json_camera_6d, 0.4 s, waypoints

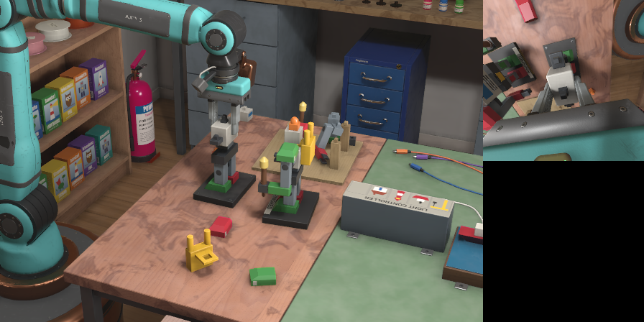R -39 -78 1761, 0 88 48, -92 -19 35, 40. Camera 937, 0 -88 -48
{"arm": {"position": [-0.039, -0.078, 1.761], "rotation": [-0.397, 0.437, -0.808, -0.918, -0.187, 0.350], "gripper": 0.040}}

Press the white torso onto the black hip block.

{"arm": {"position": [-0.039, -0.066, 1.768], "rotation": [-0.396, 0.437, -0.807, -0.918, -0.187, 0.349], "gripper": 0.030}}
